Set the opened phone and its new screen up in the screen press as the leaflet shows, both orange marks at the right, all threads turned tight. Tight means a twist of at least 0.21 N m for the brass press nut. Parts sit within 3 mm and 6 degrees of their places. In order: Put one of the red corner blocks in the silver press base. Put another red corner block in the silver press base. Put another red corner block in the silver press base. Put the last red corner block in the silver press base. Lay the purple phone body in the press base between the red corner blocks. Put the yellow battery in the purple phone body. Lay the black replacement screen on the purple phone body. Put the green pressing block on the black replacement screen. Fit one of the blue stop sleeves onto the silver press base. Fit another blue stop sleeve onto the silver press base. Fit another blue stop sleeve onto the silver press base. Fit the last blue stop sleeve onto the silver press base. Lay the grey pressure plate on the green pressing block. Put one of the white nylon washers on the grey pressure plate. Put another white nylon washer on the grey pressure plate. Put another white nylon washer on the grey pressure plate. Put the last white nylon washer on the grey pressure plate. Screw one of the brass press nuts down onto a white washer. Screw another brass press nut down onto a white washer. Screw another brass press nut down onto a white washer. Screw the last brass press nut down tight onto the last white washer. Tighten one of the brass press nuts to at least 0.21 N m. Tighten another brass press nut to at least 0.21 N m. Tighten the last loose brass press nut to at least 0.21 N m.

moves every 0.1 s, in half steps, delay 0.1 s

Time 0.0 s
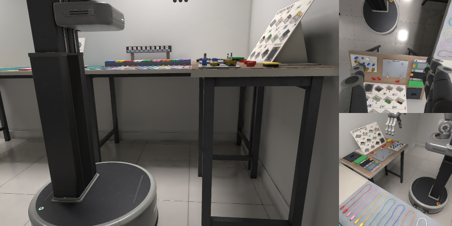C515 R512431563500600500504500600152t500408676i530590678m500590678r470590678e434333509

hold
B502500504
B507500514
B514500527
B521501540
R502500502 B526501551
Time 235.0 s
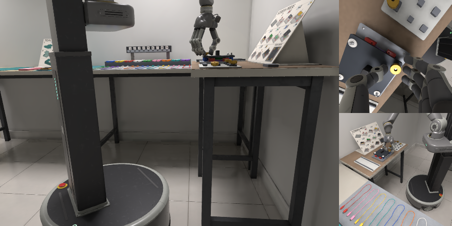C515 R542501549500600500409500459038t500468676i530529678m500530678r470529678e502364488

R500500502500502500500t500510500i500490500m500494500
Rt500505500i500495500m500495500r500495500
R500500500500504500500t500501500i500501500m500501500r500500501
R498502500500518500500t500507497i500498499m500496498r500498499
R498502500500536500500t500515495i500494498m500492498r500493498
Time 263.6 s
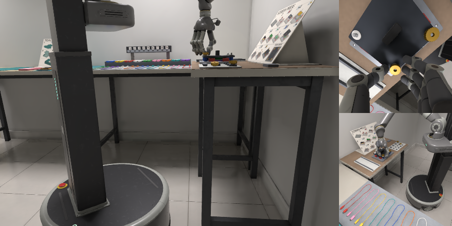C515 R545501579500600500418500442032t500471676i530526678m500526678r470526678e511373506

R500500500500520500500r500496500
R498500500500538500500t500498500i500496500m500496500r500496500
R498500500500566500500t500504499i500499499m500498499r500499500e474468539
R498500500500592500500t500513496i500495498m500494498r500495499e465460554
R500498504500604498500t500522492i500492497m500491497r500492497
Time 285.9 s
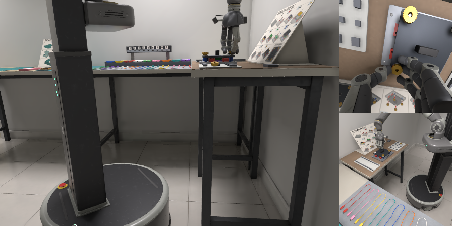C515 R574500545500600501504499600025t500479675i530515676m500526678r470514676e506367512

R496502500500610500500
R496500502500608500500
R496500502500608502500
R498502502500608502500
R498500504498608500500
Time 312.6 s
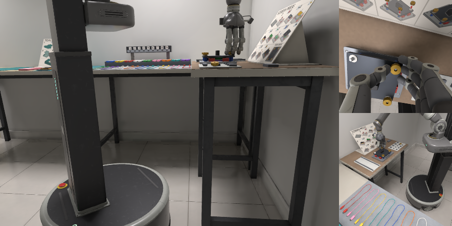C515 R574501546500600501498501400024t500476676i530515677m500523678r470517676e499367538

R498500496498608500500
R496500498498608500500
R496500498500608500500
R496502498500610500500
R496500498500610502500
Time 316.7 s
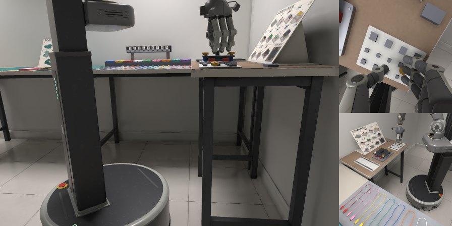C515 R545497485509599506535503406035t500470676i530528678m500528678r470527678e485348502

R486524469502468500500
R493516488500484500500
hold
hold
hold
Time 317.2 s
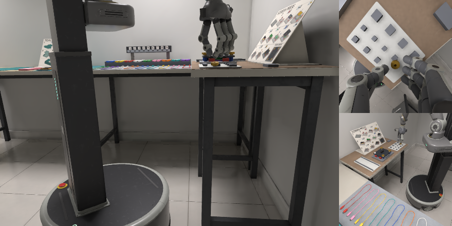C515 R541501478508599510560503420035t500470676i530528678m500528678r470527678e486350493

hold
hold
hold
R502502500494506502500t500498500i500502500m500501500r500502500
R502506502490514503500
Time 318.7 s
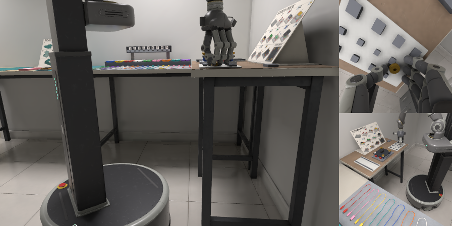C515 R542509478502600494545494411038t500468676i530529678m500529678r470529678e495356507

R498500500508498492500
R496498498517498487500t500503500i500498500m500498500r500498500
R494498494521498483500t500506499i500497499m500496499r500496499e473486416
R496496496521496483500t500510498i500495499m500494499r500494499
Rt500500501i500499500m500501500r500500501
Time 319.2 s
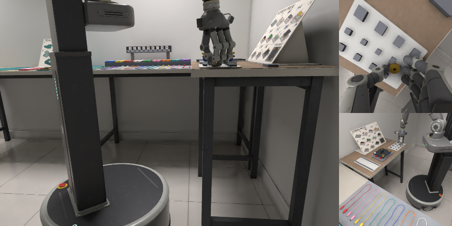C515 R541509478512599506546499411032t500472675i530527678m500527678r470527678e492353495

Rt500497501i500501501m500502501r500501501
hold
R502502502502500498500m500501500
Rr500502501
R500502500502500500500
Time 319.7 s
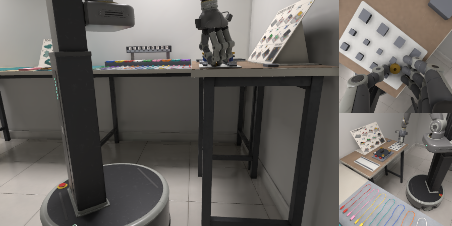C515 R541508478515599509547501412034t500471676i530527678m500528678r470527678e489352489

Rr500503501
hold
Rt500504500i500495500m500496500r500497501
Rt500505500r500496500
Ri500494500m500495500r500496500
Rt500505500i500494500m500495500r500495500
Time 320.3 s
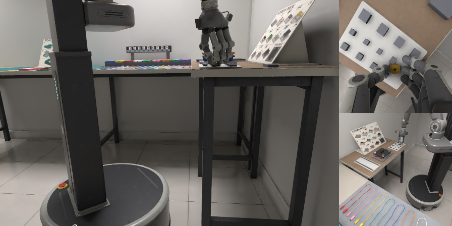C515 R541508478514599509547501412029t500473676i530524678m500525678r470526678e489352489

Rt500505500m500495500r500495500
Rt500499500m500501500r500495500
Rt500501500m500499500r500499500
Rt500505498i500498499m500496498r500499499
R500500502m500495499
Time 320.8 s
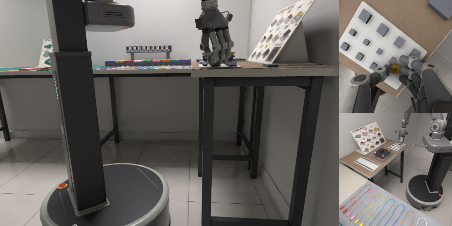C515 R541508478515599509547501412025t500475676i530518678m500524678r470522678e489352489

R500484504502498500500i500498499
R503464512500488500500r500499500
R515460545498458500500t500503500
R531466580496428502500t500503500i500499500r500498500
R539478594494414504500t500498501i500501500m500501500r500501500
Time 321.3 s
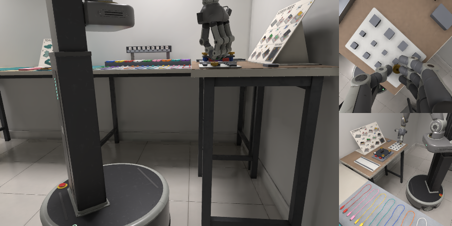C515 R543502483513598511560501420016t500480674i530517677m500519678r470521677e485349492

R524490564496442502500t500502500i500499500m500498500r500499500
Rt500497502i500502501m500501501r500502501
Rt500501500i500500501m500499500r500499500
R500500498t500498501i500502501r500498501
Ri500501500
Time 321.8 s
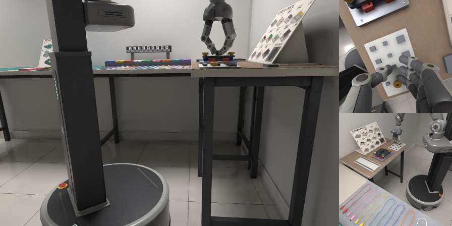C515 R548499495507599512587500451016t500480676i530517678m500519678r470521678e487350497

R498500494498504500500t500493500i500507500m500506500r500505500
R491498477496520502500t500488500i500512500m500511500r500510500
R484496459492540504500
R476496436486564507500i500506500
R472500426483572511500
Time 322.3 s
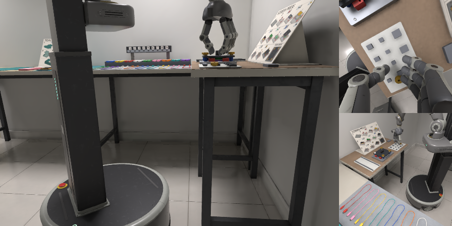C515 R546499491507599508578499438033t500471676i530527678m500527678r470527678e486349499

R479512443487554509500
R490520465494532506500
R495516486496514504500
hold
hold
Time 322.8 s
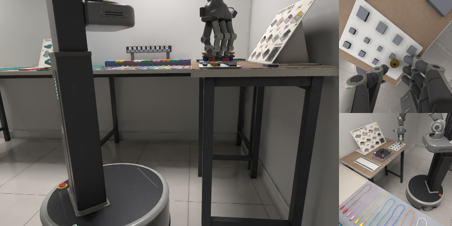C515 R541502477501600497545497411038t500468676i530529678m500530678r470529678e490351506

hold
hold
hold
hold
R500508500502492500500
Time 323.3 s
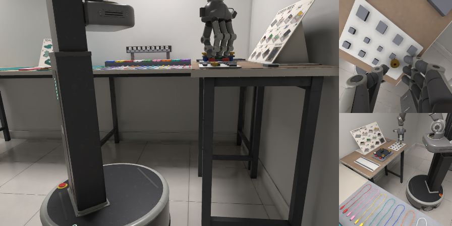C515 R541502478501600496545496411038t500468676i530529678m500530678r470529678e490352506

R502520498502486498500
R502526498502488498500
R500526500500494500500
R500524502
R500520500
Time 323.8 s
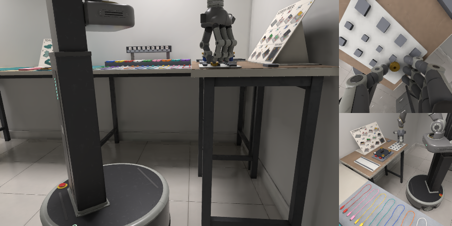C515 R541508478501600498552497415038t500468676i530529678m500530678r470529678e493354503

R500512498
hold
hold
Rt500504500i500495500m500496500r500495500
Rt500511500i500489500m500489500r500494500
Ri500495500r500494500
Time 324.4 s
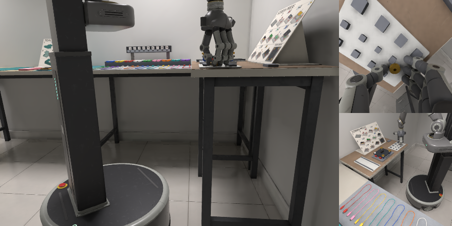C515 R541510477502600498552497415037t500468676i530528678m500529678r470528678e495356503

Rt500505500i500494500m500495500r500494500
Rt500501500i500499500m500499500r500499500
Rt500505498i500497499m500497499r500498499
R500502500t500509497i500496498m500494498r500497498
Rt500512496i500494498m500493497r500495498
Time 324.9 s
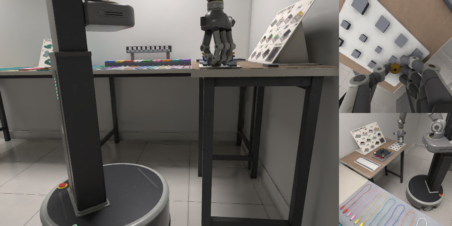C515 R541509478502600498552497415026t500474676i530520678m500523679r470522678e495356503

Ri500496499
Ri500497499m500490497
Rm500488497r500498500
hold
Ri500499500
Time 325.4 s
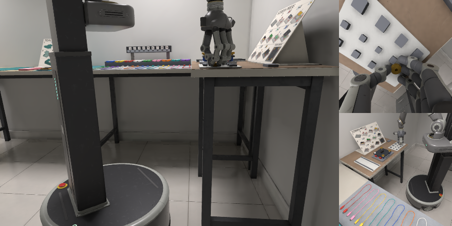C515 R541510478502600497552497415024t500478675i530515676m500525679r470517676e495356503

hold
hold
R500496500
R500480500
R502460504500496500500i500499500m500487496
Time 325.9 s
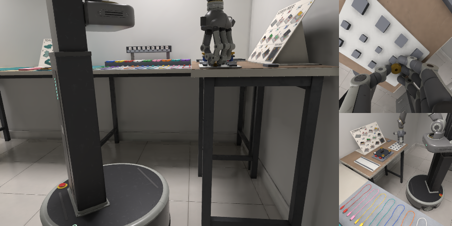C515 R541509478502600497552497415024t500478675i530514676m500525679r470516676e495355503

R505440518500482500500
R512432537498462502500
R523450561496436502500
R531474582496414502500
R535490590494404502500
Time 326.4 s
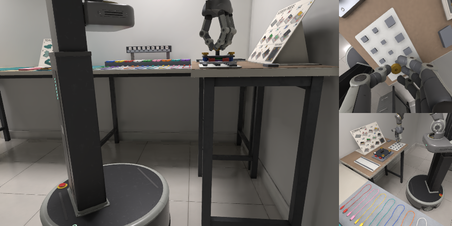C515 R545495488503600496581496441024t500478675i530513676m500525679r470516676e485348507

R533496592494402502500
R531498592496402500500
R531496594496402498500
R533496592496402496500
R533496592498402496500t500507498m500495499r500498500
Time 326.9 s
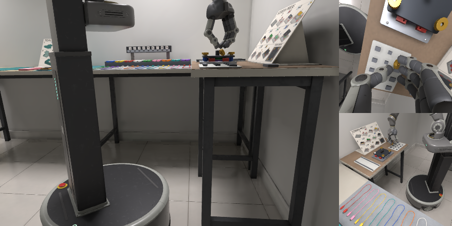C515 R554493514507600495594495532010t500483673i530513676m500516676r470516676e485349512

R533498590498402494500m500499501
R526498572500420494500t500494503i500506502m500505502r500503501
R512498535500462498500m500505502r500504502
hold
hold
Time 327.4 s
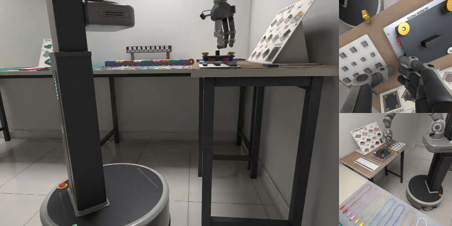C515 R561493531512599500555494583013t500481675i530518678m500518677r470518678e489351512

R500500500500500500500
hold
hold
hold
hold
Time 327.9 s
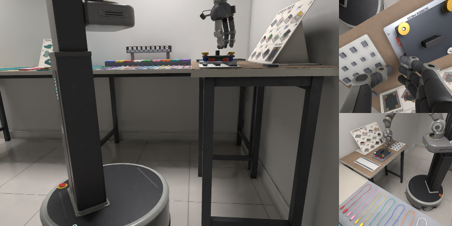C515 R561493531512599500555494583016t500480675i530519678m500518678r470519678e489351512

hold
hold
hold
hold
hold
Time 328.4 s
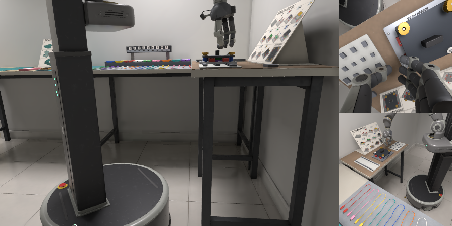C515 R561493531512599500555494583016t500479675i530519678m500518678r470519678e489351512

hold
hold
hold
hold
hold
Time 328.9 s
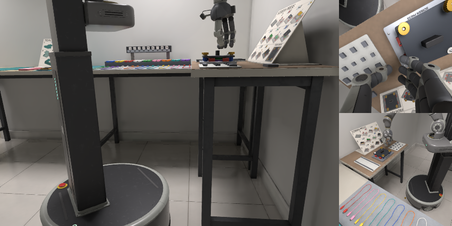C515 R561493531512599500555494583016t500479675i530519678m500518678r470519678e489351512

R496480502t500494500i500505500m500506500r500505499
R486462503t500489500i500511500m500511500r500511499
R452456507500500502500r500510500
R417462511500500506500
R395472516500500508500
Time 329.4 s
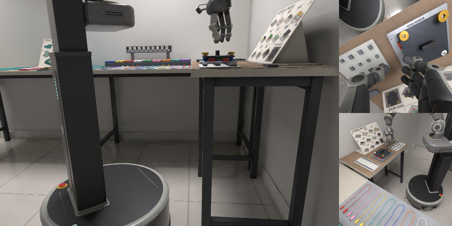C515 R553485533511599500555494583034t500470675i530528678m500528678r470528678e482346511

R385480517500500508500
R383484517500498508500
R381484517499498510500
R383484517499500510500
R393486518500500508500
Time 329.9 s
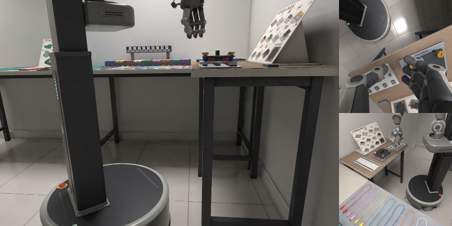C515 R521479537504600500555498584037t500469675i530529678m500529678r470529678e461337511

R417490513500500508500
R445494509
R474498504
hold
R500500500
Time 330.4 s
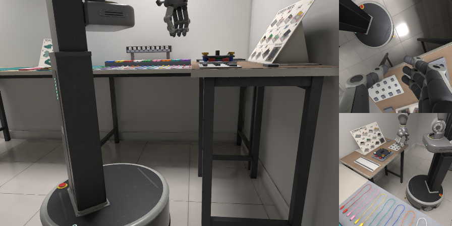C515 R505477540501600499555500584037t500469675i530529678m500529678r470529678e447333511

hold
hold
hold
B497500500
B487500500
B473500500
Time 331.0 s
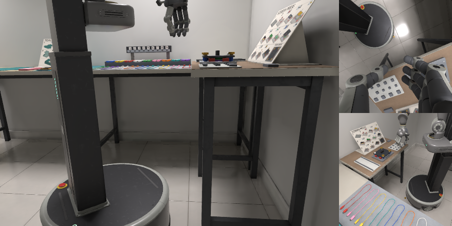C515 R505477540500600500555500584037t500469675i530530678m500529678r470529678e447333510

B460500500
B450500500
B444500500
B442500501
B443500501
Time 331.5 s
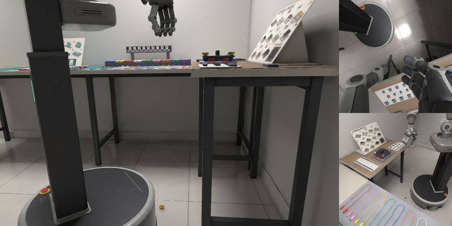C515 R485477527500600499555500584037t500469675i530530678m500529678r470529678e427333498

B447500500
B454500500
B465500500
B479500500
hold
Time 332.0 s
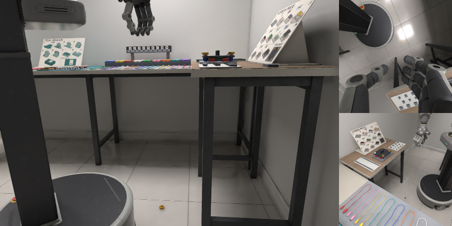C515 R462477512501600500555500584037t500469675i530530678m500529678r470529678e405333483

hold
hold
hold
hold
R500502500
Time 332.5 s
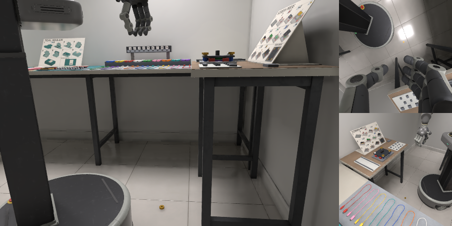C515 R461477512500600500555500584037t500469675i530530678m500529678r470529678e403333482

R502506500e500506500
R500512500e500514500
R500520500e498520500
R500526500e498526500
R500532500e498532500
